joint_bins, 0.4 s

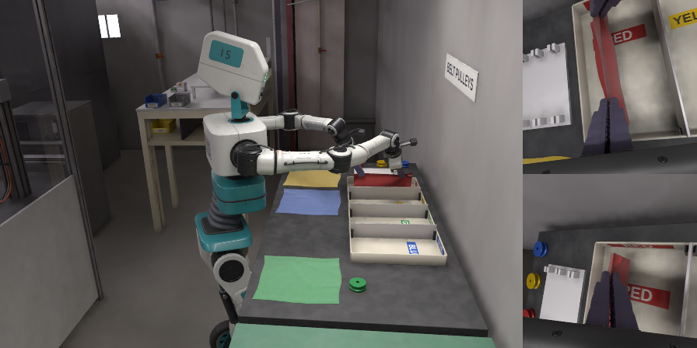R joints 86 12 -82 44 -92 54 57, 746 -45 82, 48 39 -78, -31 -76 -57, 3. L joints 86 12 -82 85 -122 90 45, 589 23 84, 47 4 -88, -37 -90 -24, 3. Torso joints 374. Base. Camera -256 -1768 844, 20 91 -36, 97 -24 -5

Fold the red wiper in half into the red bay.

128 128 118 127 122 139 128 11 118 123 123 131 118 119 140 0 128 128 128 128
